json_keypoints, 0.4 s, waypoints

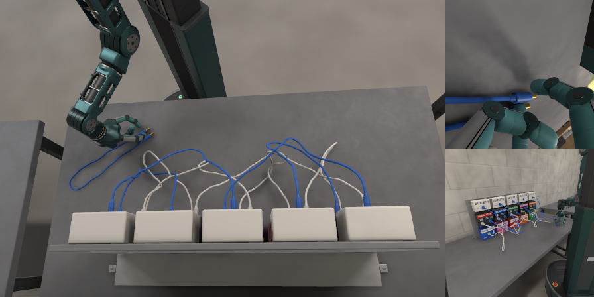R 230 92 773, -61 19 -77, -73 23 64, 34, tips 0 29 106, 21 12 153, -20 11 153. Base. Camera 243 693 1799, -16 -30 -94, -69 72 -11
{"arm": {"points": [303.5, 69.2, 865.5, 249.9, 85.4, 756.0, 210.0, 97.8, 790.8], "thumb": [0.0, 29.3, 106.0], "index": [20.9, 12.1, 152.9], "middle": [-19.9, 11.5, 152.7]}, "base": [0.0, 0.0, 0.000]}

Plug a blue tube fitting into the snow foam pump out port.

{"arm": {"points": [305.0, 72.6, 860.5, 251.7, 88.9, 750.8, 211.5, 101.4, 785.9], "index": [21.2, 12.3, 152.7], "middle": [-20.9, 11.5, 152.7]}}
